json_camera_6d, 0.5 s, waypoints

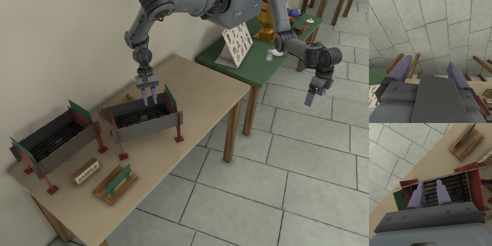R -154 -98 1360, 12 91 40, -95 23 -22, 32. L 578 -113 1337, 1 71 71, -71 50 -50, 94. Base. Camera 1937, -1 -71 -71
{"right": {"position": [-0.154, -0.098, 1.360], "rotation": [0.293, 0.356, -0.888, -0.949, 0.225, -0.222], "gripper": 0.032}, "left": {"position": [0.578, -0.113, 1.337], "rotation": [0.703, 0.499, -0.507, -0.711, 0.499, -0.495], "gripper": 0.094}, "base": [0.000, 0.000, 0.000]}

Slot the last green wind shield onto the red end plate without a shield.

{"right": {"position": [-0.230, 0.070, 1.308], "rotation": [-0.175, 0.377, -0.910, -0.983, -0.125, 0.137], "gripper": 0.032}, "left": {"position": [0.578, -0.113, 1.336], "rotation": [0.703, 0.499, -0.507, -0.711, 0.499, -0.495], "gripper": 0.094}, "base": [0.000, 0.000, 0.000]}
